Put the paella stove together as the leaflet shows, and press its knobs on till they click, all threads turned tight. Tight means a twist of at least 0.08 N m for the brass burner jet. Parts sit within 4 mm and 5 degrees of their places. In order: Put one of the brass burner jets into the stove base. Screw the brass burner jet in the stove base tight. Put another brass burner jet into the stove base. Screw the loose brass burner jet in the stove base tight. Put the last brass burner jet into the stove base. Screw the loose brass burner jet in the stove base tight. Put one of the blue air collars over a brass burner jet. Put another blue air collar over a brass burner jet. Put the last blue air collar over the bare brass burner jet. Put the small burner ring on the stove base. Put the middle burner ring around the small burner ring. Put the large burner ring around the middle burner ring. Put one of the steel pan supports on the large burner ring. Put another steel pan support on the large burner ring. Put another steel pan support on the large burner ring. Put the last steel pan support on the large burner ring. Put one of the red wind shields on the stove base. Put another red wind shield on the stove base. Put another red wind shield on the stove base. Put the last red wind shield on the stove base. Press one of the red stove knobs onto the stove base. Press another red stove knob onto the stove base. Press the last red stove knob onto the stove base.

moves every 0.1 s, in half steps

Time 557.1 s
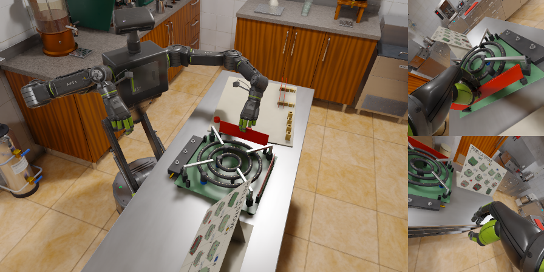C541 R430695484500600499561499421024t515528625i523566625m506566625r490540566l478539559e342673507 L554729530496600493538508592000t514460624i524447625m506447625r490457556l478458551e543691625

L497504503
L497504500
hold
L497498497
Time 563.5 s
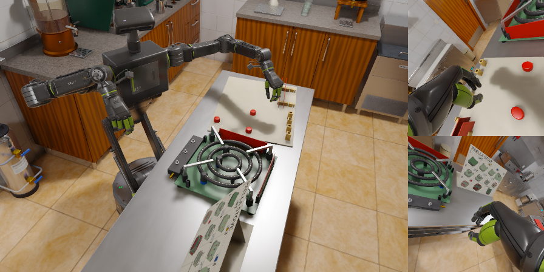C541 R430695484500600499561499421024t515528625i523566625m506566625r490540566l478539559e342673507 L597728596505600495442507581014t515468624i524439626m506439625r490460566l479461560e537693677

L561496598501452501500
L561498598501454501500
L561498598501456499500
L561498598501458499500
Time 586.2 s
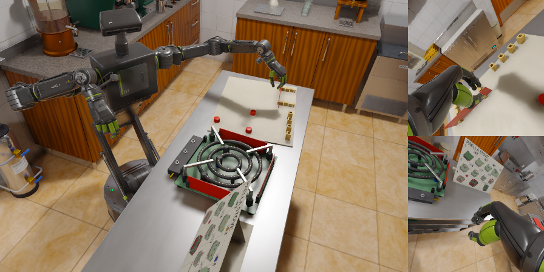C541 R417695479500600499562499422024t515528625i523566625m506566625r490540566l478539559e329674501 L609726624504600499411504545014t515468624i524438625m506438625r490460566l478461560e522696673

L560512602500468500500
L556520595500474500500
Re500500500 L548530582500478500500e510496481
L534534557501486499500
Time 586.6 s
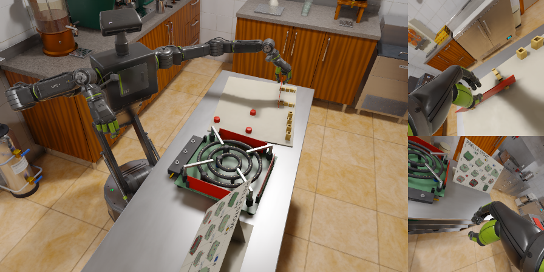C541 R417695479500600499562499422024t515528625i523566625m506566625r490540566l478539559e329674501 L620732644503600499404503527014t515468624i524438625m506438625r490460566l478461560e523696670

L518528528501494499500
L504518510501498499500
hold
hold
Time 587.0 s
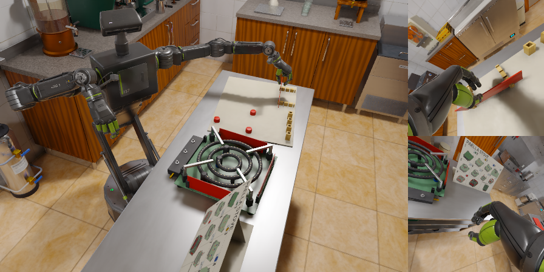C541 R417695479500600499562499422024t515528625i523566625m506566625r490540566l478539559e329674501 L622736646504600500403504525014t515468624i524438625m506438625r490460566l478461560e524696669

hold
hold
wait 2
L496496496
hold
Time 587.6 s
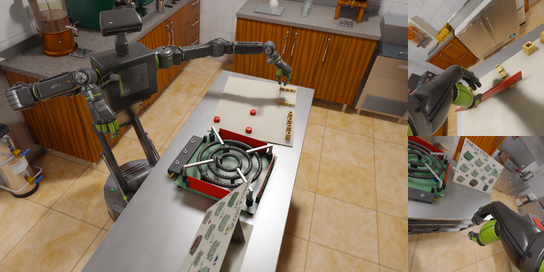C541 R417695479500600499562499422024t515528625i523566625m506566625r490540566l478539559e329674501 L622736645504600500403504526014t515468624i524438625m506438625r490460566l478461560e524696669

hold
L496496502
hold
L496500502
L494514503500500494500
L490530504498500490500
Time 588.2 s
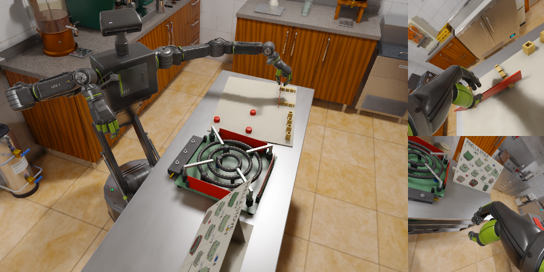C541 R417695479500600499562499422024t515528625i523566625m506566625r490540566l478539559e329674501 L622737646506600500403506526014t515468624i524438625m506438625r490460566l478461560e523696671

L492536506497500492500
L496530502
L499516499
L499504499
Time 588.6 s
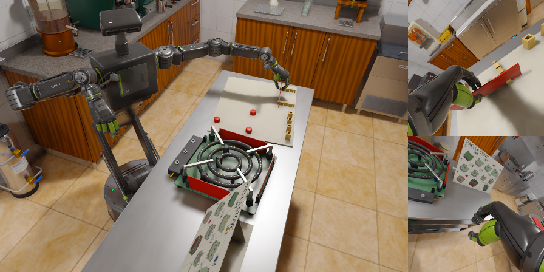C541 R417695479500600499562499422024t515528625i523566625m506566625r490540566l478539559e329674501 L621744646509600498404509525014t515468624i524438625m506438625r490460566l478461560e521698674

hold
hold
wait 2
Lt500495500i500504500m500505500
hold
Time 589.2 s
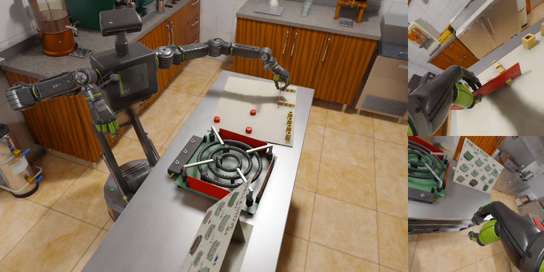C541 R417695479500600499562499422024t515528625i523566625m506566625r490540566l478539559e329674501 L621744646509600498404509525013t515467624i524439625m506439625r490460566l478461560e521698674

Li500504500m500505500
Lt500496500i500504500m500505500
Lt500496500i500504500m500505500
Lt500496500i499504500m500505500
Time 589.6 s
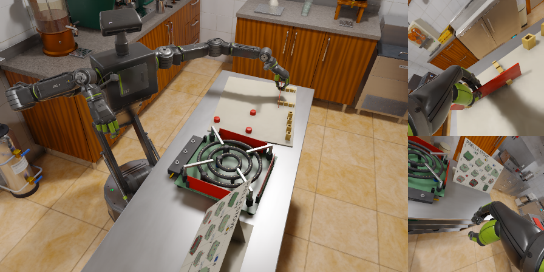C541 R417695479500600499562499422024t515528625i523566625m506566625r490540566l478539559e329674501 L621744646509600498404509526002t515461624i524445625m506445626r490460566l478461560e521698674

Lt500501500i499505500m500500499
Lt500496498i499501499m500503498
Lt501488496i499504498m499506497r500500498l501499498
Lt502481493i498507497m499510496r500500497
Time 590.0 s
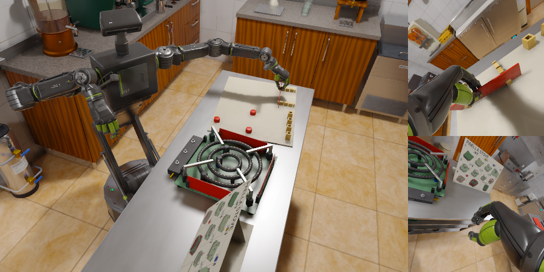C541 R417695479500600499562499422024t515528625i523566625m506566625r490540566l478539559e329674501 L621744646509600498404509526000t515461624i524446625m507446625r490460566l479461559e521698674

Lt502480492i498509496m499510495r500500497l501500497
Lr500500497l500500497
Lr500500497
Lm499510495r500500497l500500498
Lr500500497l501499498
hold
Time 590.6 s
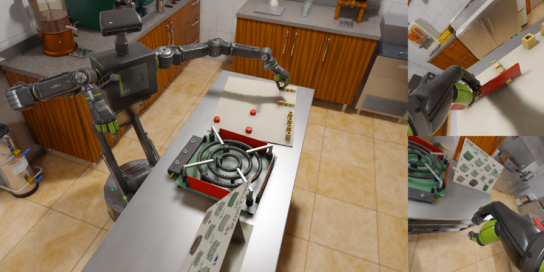C541 R417695479500600499562499422024t515528625i523566625m506566625r490540566l478539559e329674501 L621744646509600499404509526000t515459624i523446625m507447625r490460560l479460555e521698674

L496492502i498508497r500499497l500499498
L494478500
L493462502
L492450500r499499499l500499498
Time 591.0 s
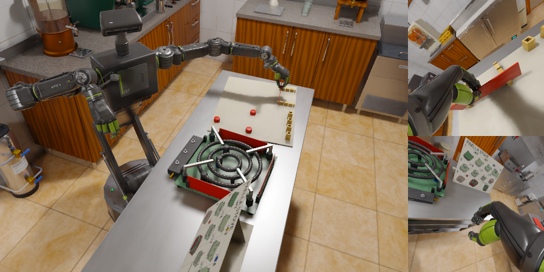C541 R417695479500600499562499422024t515528625i523566625m506566625r490540566l478539559e329674501 L621741646509600499404509526000t515459624i523446625m507447625r491459558l479459553e521697675

L491440497
L488418489
L483398481r500499499
L474388472500502503500
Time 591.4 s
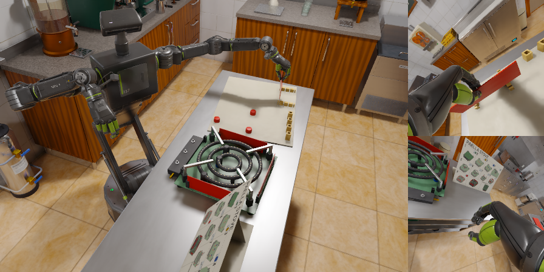C541 R417695479500600499562499422024t515528625i523566625m506566625r490540566l478539559e329674501 L619725644509600498404509525000t515459624i523446625m507447625r490458557l478458551e521695675

L464390463
L446408443501502501500
L431430428501504501500
L422454417
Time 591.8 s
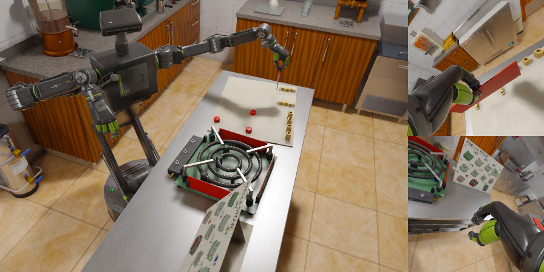C541 R417695479500600499562499422024t515528625i523566625m506566625r490540566l478539559e329674501 L609705633508600498404508527000t515459624i523446625m507447625r490458556l478458551e522692673

L417474410
L415486407500504503500
L413494406e503496491
L413498406500504503500e507492484
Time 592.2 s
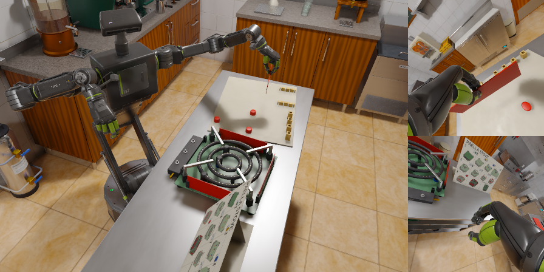C541 R417695479500600499562499422024t515528625i523566625m506566625r490540566l478539559e329674501 L591702613508600498405508529000t515459624i523446625m507447625r490458556l478458551e522692672

L413498406500504503500
L413498406500504503500
L413498408502504504500t501482493r500499499
L413498408502504504500
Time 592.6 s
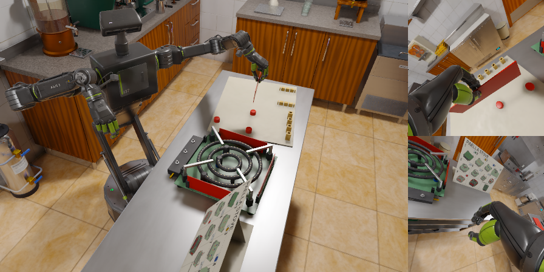C541 R417695479500600499562499422024t515528625i523566625m506566625r490540566l478539559e329674501 L574702593506600499405506531000t515459624i523446625m507447625r490458556l478458551e525691665

L413496406500504503500
L416496408500504503500e518484432
L416496408500504503500
L415496410500504503500
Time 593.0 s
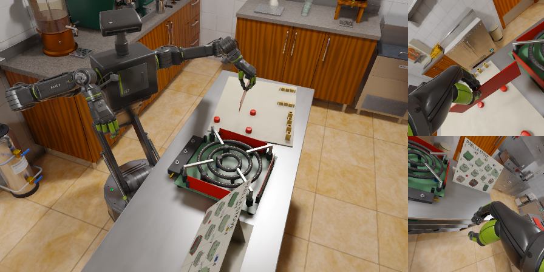C541 R417695478500600499562499422024t515528625i523566625m506566625r490540566l478539559e329674501 L556702573504600499406505534000t515459624i523446625m507447625r490457556l478458551e530688650

L415496410500504503500
L417496410501504501500e502482405
L417496410501504501500e494462411
L416496408500504503500e484444415
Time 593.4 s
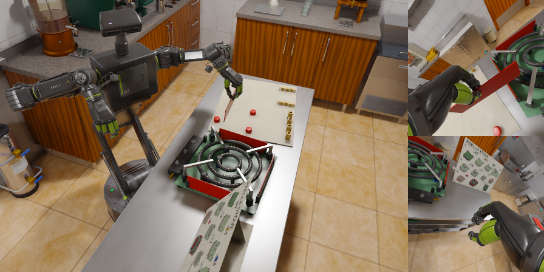C541 R417695478500600499562499422024t515528625i523566625m506566625r490540566l478539559e329674501 L538702552503600499407503537000t515459624i523446625m507447625r490457556l478458551e530683630

L417496410e477444414
L416498411499502501500e470456407
L416500411499504501500e463458409
L417506410e456464408
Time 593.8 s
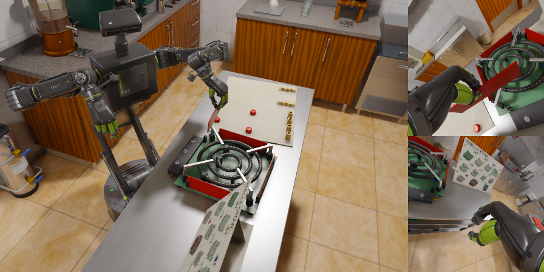C541 R417695478500600499562499422024t515528625i523566625m506566625r490540566l478539559e329674501 L520702532502600499408502539000t515459624i523446625m507447625r490457556l478458551e524673611

L419512411500502500500e451478406
L422530417500504503500e451502406
L431550425e457518420
L449574446499502501500
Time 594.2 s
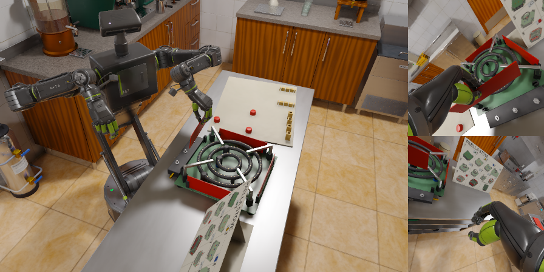C541 R416695478500600499562499422024t515528625i523566625m506566625r490540566l478539559e329674501 L503709513500600500409500541000t515459624i523446625m507447625r490457556l478458551e513672592

L468586467
L484576485
L493554496
L497526503500502500500
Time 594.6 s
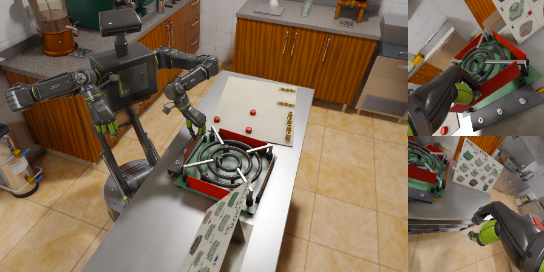C541 R417695478500600499562499422024t515528625i523566625m506566625r490540566l478539559e329674501 L498725508500600500409500541000t515459624i523446625m507447625r490457556l478458551e512680586

hold
L500496503
hold
hold
hold
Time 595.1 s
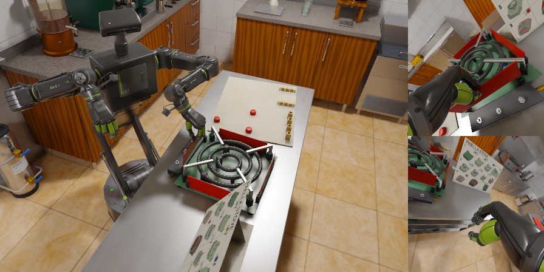C541 R417695478501600499562499422024t515528625i523566625m506566625r490540566l478539559e329674501 L498726508500600500409500542000t515459624i523446625m507447625r490457556l478458551e512681586

hold
L503498506
L504498507
hold
Lt500483493
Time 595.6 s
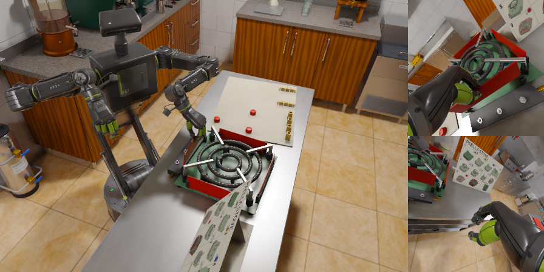C541 R417695478500600499562499422024t515528625i523566625m506566625r490540566l478539559e329674501 L498726508500600500409500542000t515459624i523446625m507447625r490457556l478458551e512681586

hold
hold
L493508504493504493500
L487516507487510488500
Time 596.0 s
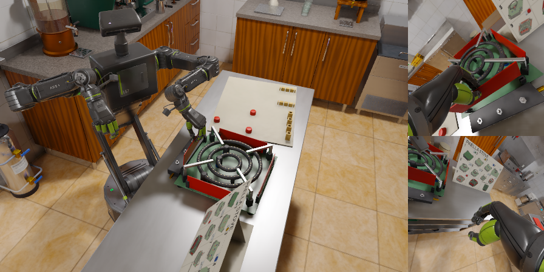C541 R417695478500600499562499422024t515528625i523566625m506566625r490540566l478539559e329674501 L498727508502600498410503543000t515459624i523446625m507447625r490457556l478458551e513681587

L489516509490508490500
L496508504
L501502501
L504500501
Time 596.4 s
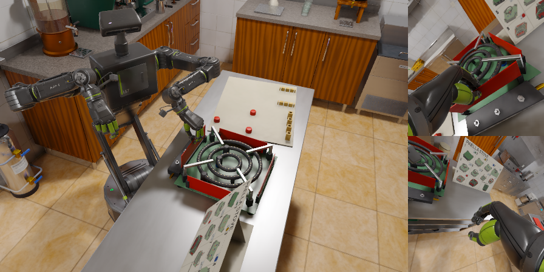C541 R417695478501600499562499422024t515528625i523566625m506566625r490540566l478539559e329674501 L497730508506600494411509546000t515459624i523446625m507447625r490457556l478458551e514683588

L504500501499502501500
L506500503e503496506
L504502507500500500500
L503504508
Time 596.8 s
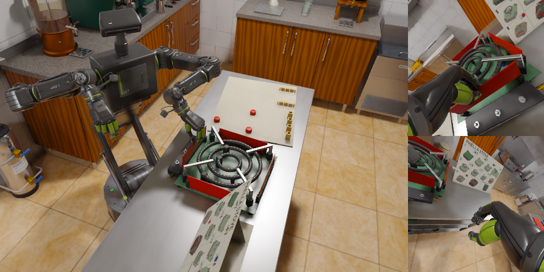C541 R417695478500600499562499422024t515528625i523566625m506566625r490540566l478539559e329674501 L498731509506600493412508546000t515459624i523446625m507447625r490457556l478458551e514682588

L500508508
L502508507
L502504507
hold
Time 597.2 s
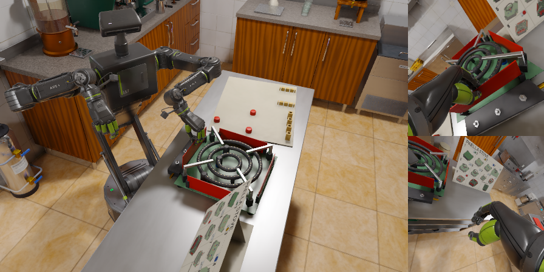C541 R417695478501600499562499422024t515528625i523566625m506566625r490540566l478539559e329674501 L498733509506600493412508546000t515459624i523446625m507447625r490457556l478458551e515683589

hold
hold
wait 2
L500500506501500499500
L499500507
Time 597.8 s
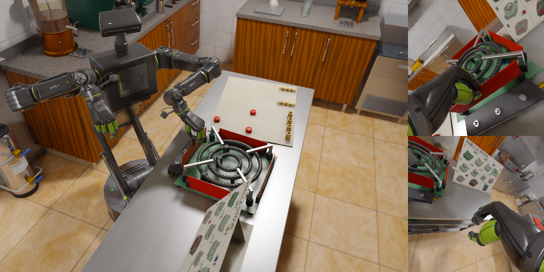C541 R417695478501600499562499422024t515528625i523566625m506566625r490540566l478539559e329674501 L498733509506600494412509546000t515459624i523446625m507447625r490457556l478458551e515683589

L499500507
L499502507501500499500
hold
L500504506501500499500
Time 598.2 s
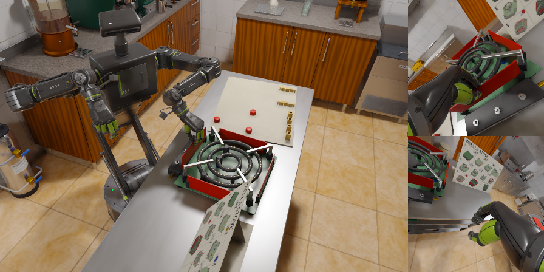C541 R417695478501600499562499422024t515528625i523566625m506566625r490540566l478539559e329674501 L497733510507600494412509546000t515459624i523446625m507447625r490457556l478458551e514683589

L503506503
L504508501504498498500
L503508500506498497500
L501508501506500497500
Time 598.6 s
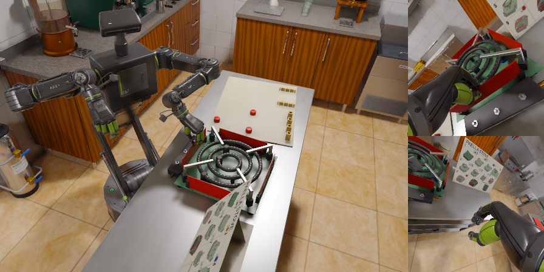C541 R417695478500600499562499422024t515528625i523566625m506566625r490540566l478539559e329674501 L497735509509600497412509546000t515459624i523446625m507447625r490457556l478458551e513684587

L499508501
L500510503
L500510503
L501508501
